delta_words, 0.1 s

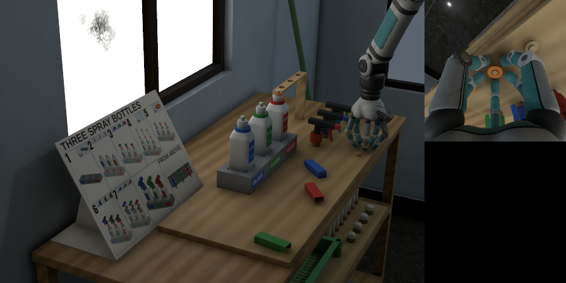R 478 849 1960, 0 100 0, -86 0 51, 41, tips 0 -28 147, 27 -9 146, 17 23 146, -17 23 147, -27 -9 147. Base. Camera 882, 0 40 92, 100 -1 0

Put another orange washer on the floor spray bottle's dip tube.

R right 0 close 18t500510500i490503500m494492500r506491500l510503500 B500500500
